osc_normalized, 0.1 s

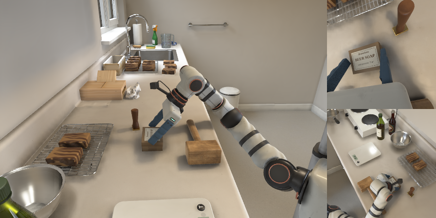R 299 -550 46, 48 -44 -76, -68 -74 0, 96. Camera 774 -11 433, -64 -65 -41, -71 70 -1

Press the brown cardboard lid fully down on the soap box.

[0.004, 0.002, 0.040, 0.000, 0.000, 0.000, -0.99]
